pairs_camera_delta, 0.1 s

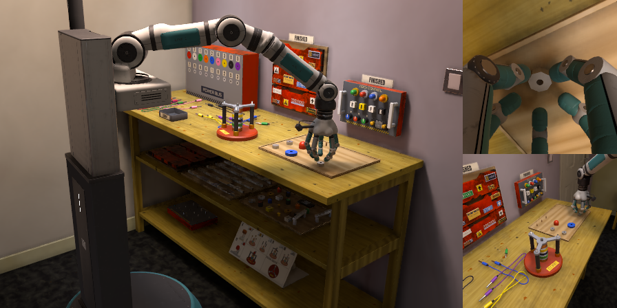R 340 6 1882, -1 94 35, 66 -26 71, 42, tips 0 -29 147, 28 -9 147, 17 23 146, -17 24 146, -28 -9 146. Base. Camera 704, 1 -94 -35

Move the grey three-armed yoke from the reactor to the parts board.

position x=+0 y=-14 z=-5 rotation rx=+0.0 ry=+0.0 rz=+0.1 grip=+1 thumb thumb_x=+0 thumb_y=+0 thumb_z=+0 index index_x=+0 index_y=+0 index_z=+0 middle middle_x=+1 middle_y=+1 middle_z=+0 ring ring_x=+0 ring_y=+0 ring_z=+0 little little_x=+1 little_y=+1 little_z=+0 | base forward=+0 left=+0 turn_left=+0.0
